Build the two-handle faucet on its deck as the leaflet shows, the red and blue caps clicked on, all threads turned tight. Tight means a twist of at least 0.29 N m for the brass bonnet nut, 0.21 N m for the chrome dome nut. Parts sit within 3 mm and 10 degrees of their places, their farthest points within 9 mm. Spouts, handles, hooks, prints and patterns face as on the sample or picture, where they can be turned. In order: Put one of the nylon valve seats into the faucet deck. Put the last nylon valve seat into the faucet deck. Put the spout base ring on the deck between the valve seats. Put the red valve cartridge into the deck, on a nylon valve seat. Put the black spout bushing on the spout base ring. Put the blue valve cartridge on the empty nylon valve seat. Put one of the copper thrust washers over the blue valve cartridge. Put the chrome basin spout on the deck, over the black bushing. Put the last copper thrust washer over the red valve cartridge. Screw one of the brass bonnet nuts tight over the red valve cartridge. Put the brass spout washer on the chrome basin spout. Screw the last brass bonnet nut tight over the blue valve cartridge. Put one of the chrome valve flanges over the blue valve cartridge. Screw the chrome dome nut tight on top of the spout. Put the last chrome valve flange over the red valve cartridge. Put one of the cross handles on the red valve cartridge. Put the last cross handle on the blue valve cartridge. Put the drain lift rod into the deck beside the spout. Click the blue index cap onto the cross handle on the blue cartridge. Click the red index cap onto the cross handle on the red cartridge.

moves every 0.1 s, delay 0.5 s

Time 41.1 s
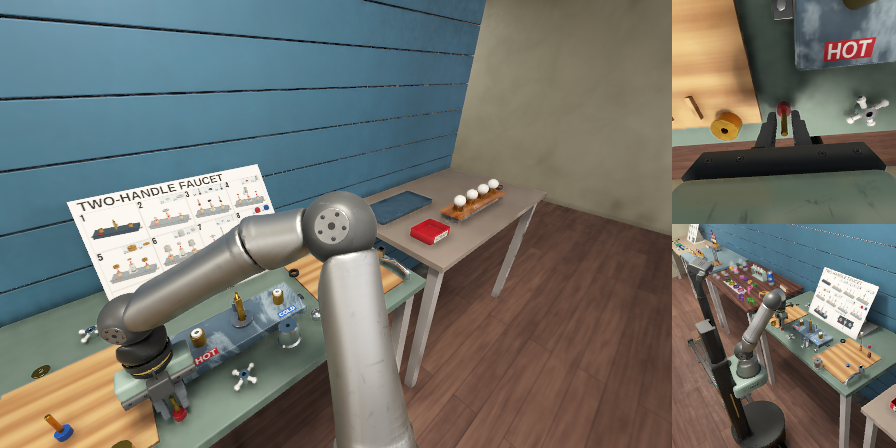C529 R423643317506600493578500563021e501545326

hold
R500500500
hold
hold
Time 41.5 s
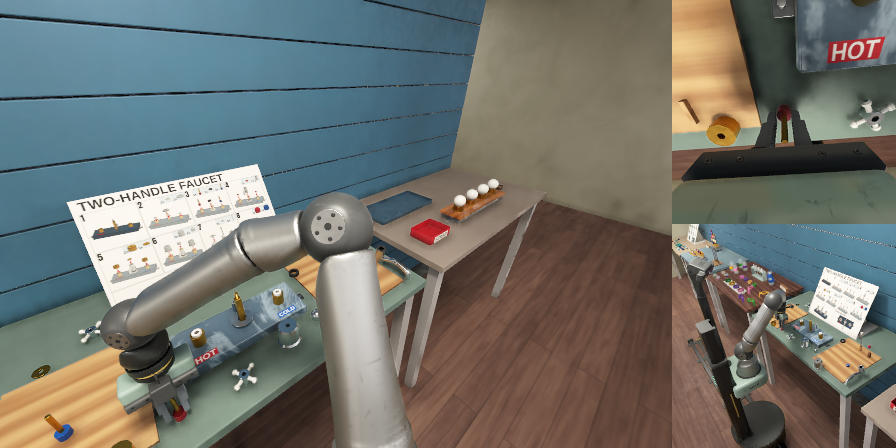C529 R423644317505600493578500563021e500546326

hold
R500493501
R500484503
R499474512
R497468523
R495470534
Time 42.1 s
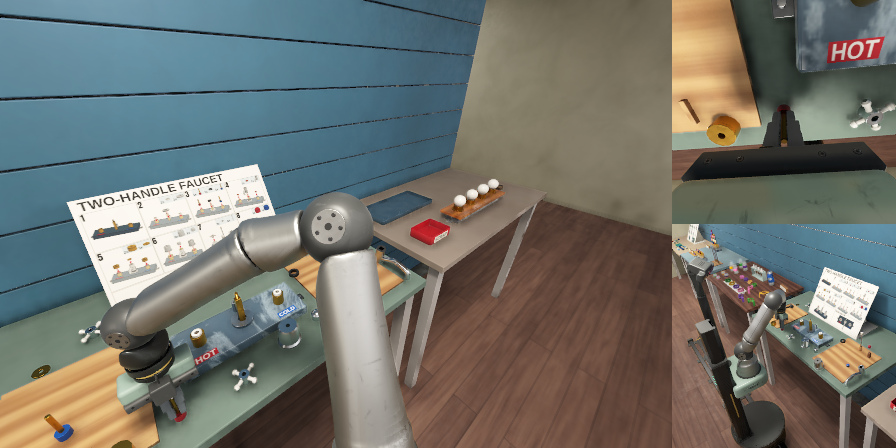C529 R423644317505600493578500563007e500546326

R494477541
R494484547
R494488548
R494491543
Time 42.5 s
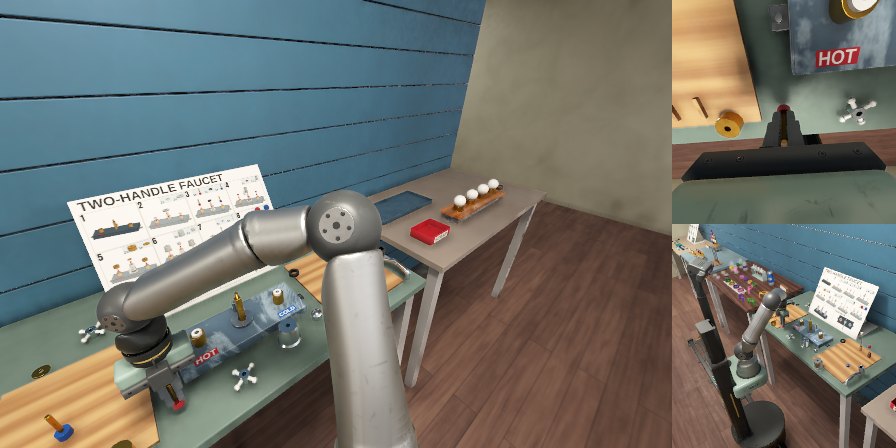C529 R422634323505600493578500563007e504544325

R495495535
R497499524
R498503514
hold
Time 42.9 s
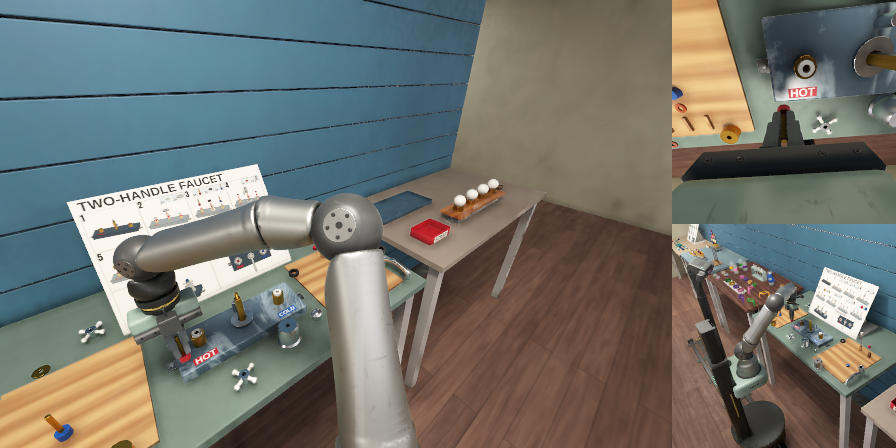C529 R419626342505600492578500563007e503549331

R500501502
hold
hold
R500504500
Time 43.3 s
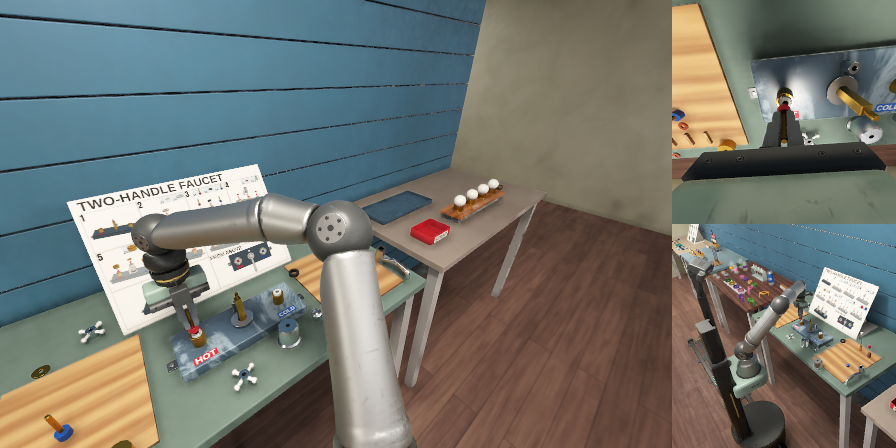C529 R418625353506600493578500563007e502552334

R500509499
R500510499499500500500
R500509500
R500509500
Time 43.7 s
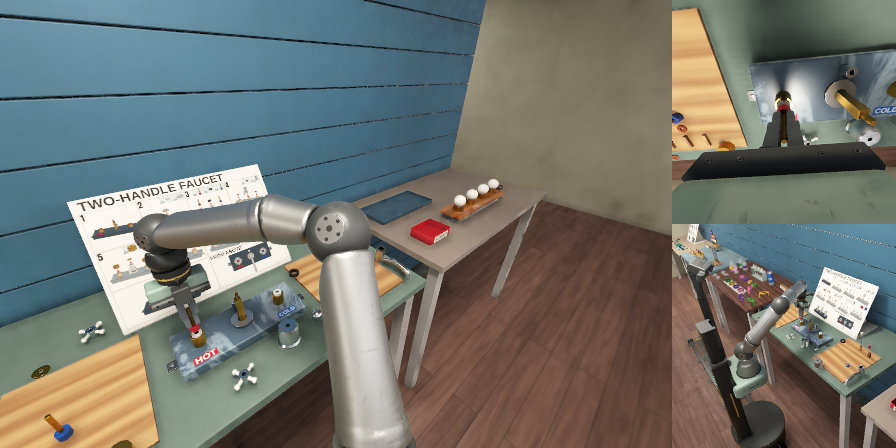C529 R418625354506600493578500563007e501553335

R500509500
hold
hold
hold
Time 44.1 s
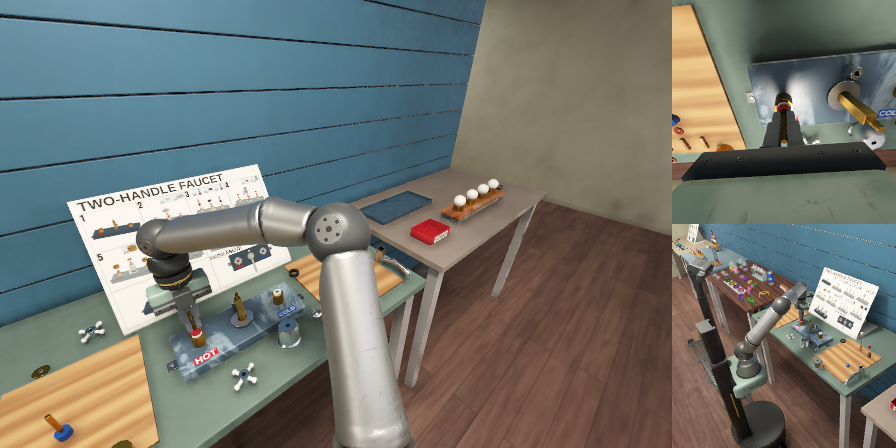C529 R418629354505600492578501563007e501554337

R500505500
R500508500
R500512500
R500515500
R500516500
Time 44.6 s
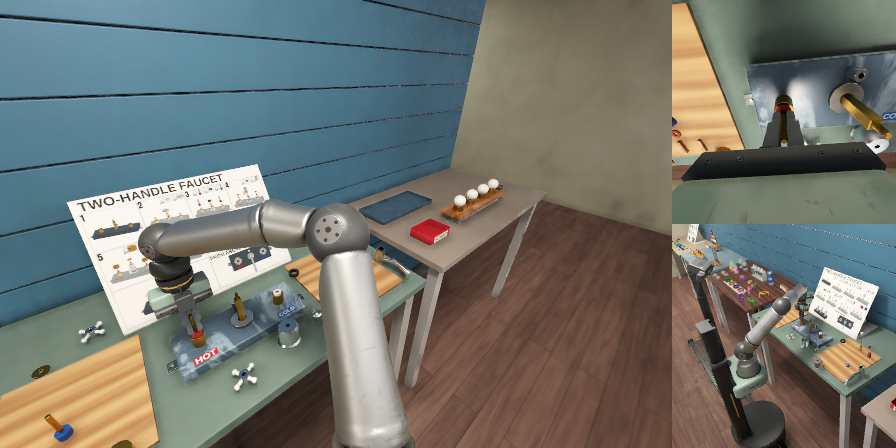C529 R418630354505600492578501563007e501555337

R500519500500500500500
hold
hold
R500521500
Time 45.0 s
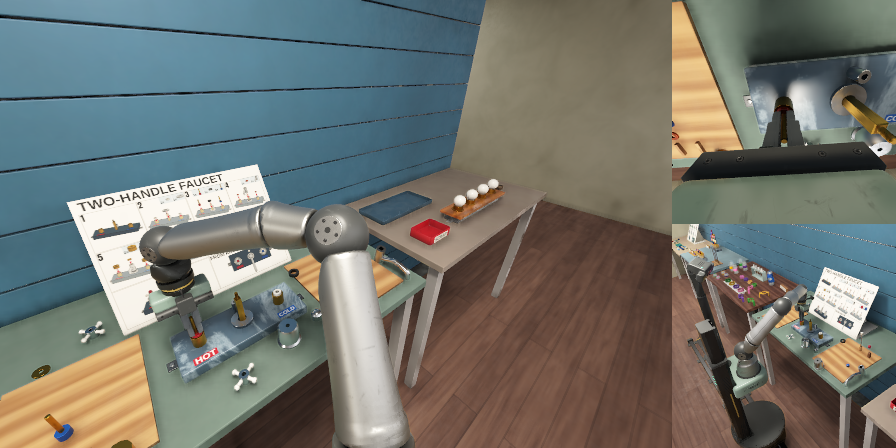C529 R417632354505600493578500563007e500555338

R500522500
hold
hold
R500512500
R500503500500500500510
R500500500
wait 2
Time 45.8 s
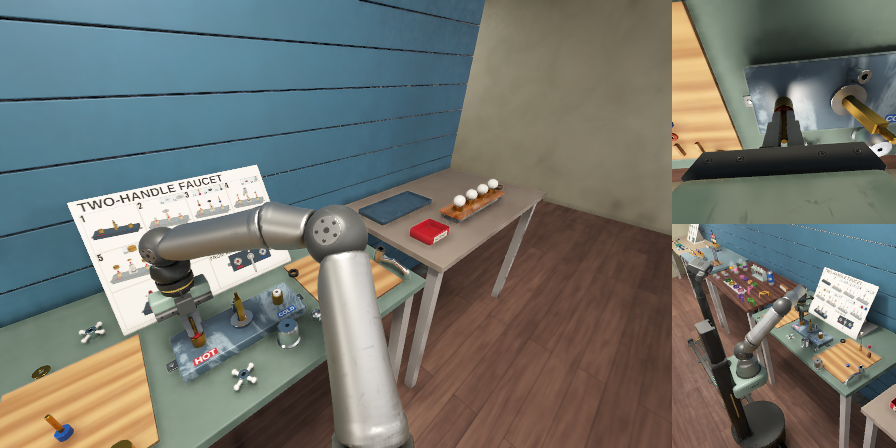C529 R417632354505600493578500563007e500556338

hold
hold
R500492500
R500482500
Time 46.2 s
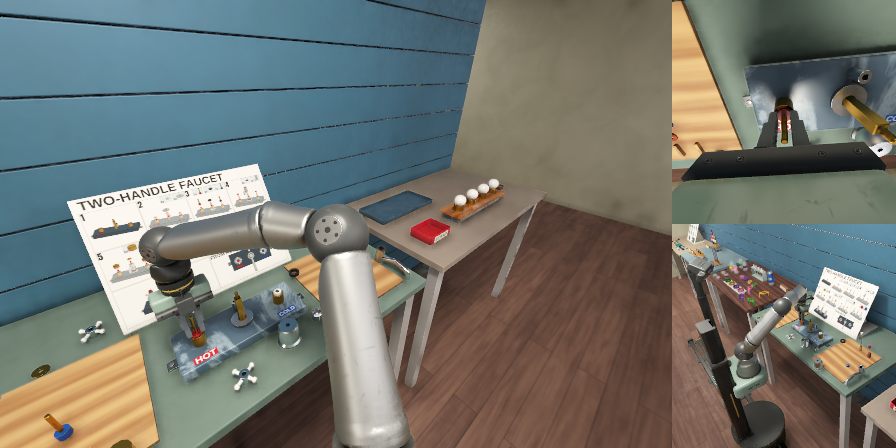C529 R418632354506600493578500563017e501555337

R501468500
R503457503
R509456513
R516466525
R524486535
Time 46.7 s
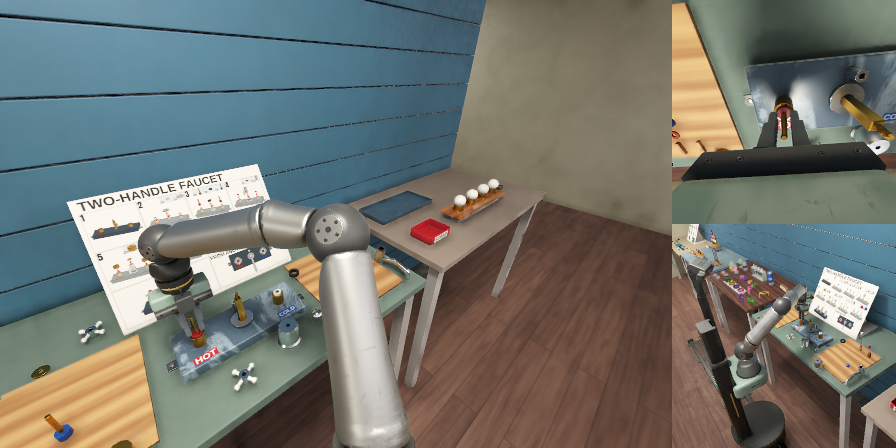C529 R418628354505600493578500563017e501554336

R527505540500500500530
R528515543
R528518543
R528519542
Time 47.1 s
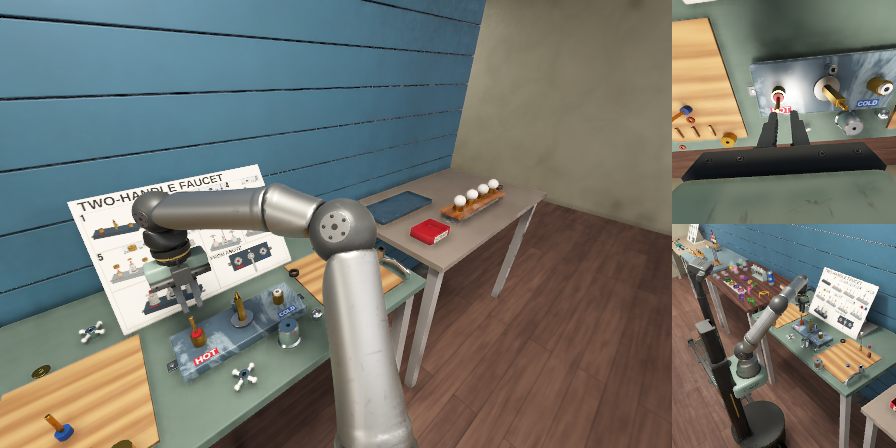C529 R422611360505600493578500563017e504551333

R528520542
R528519542
R528519542
R528519542
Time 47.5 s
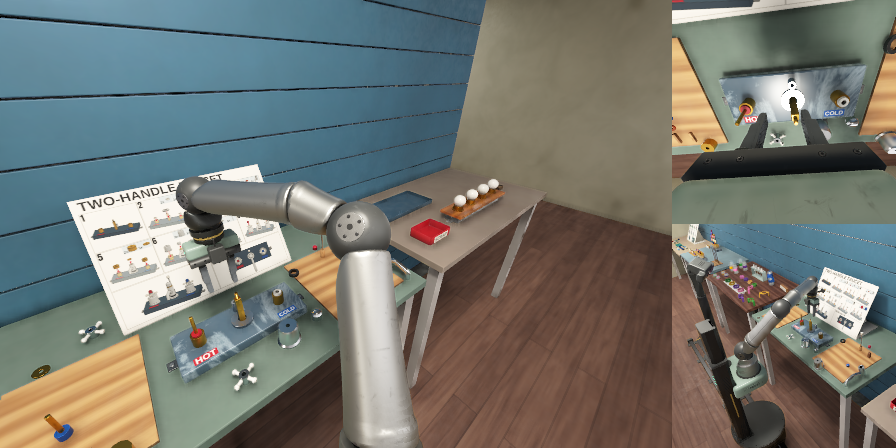C529 R434615378505600493578501563047e510555339

R528519542
R528519541
R527520540
R523520535e498519511
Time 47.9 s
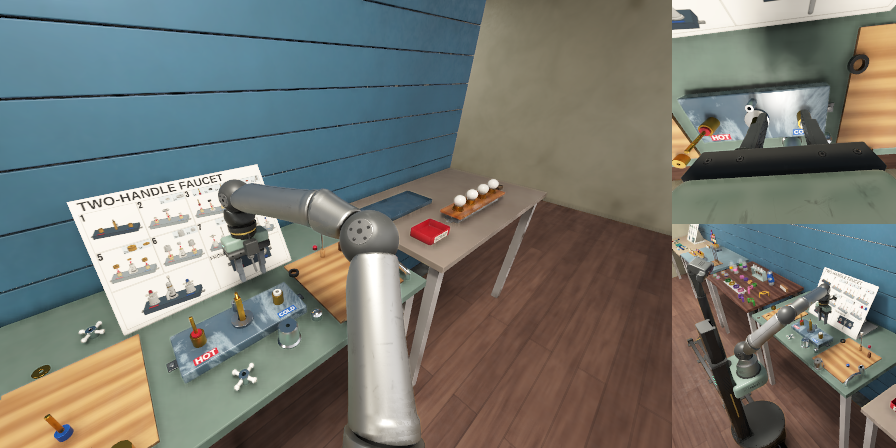C529 R446624396505600493578501563047e515563345

R519520529
R512516519
R507512510
R502506503
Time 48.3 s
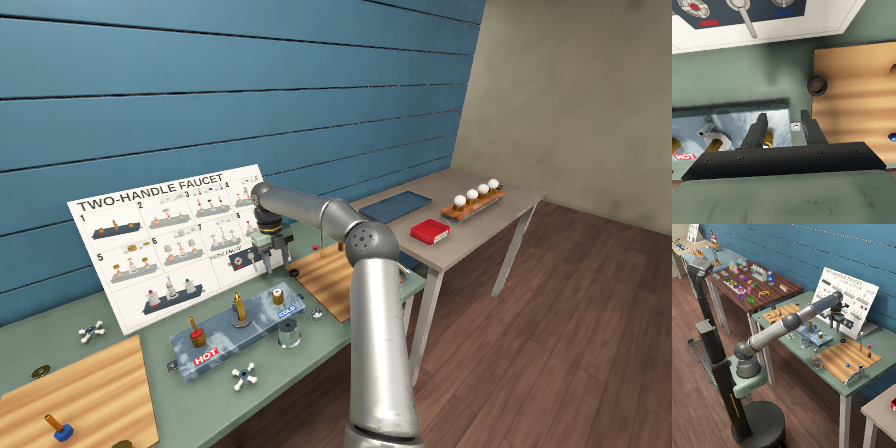C529 R459632414505600493578501563047e517573352

hold
hold
hold
R501507500
